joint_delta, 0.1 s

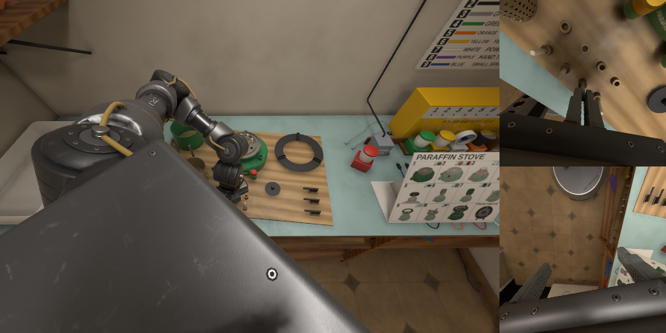R joints 133 43 -113 139 -72 26 -148, 375 -274 444, 0 0 -100, 48 88 0, 110. L joints 59 52 -107 124 -63 -38 46, 290 315 73, 0 0 -100, 94 -34 0, 6. Torso joints 896. Base. Head 43 56. Camera 102 50 780, 41 39 -83, 69 -73 0

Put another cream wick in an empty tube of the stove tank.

L551506492546455525558494 B500500500
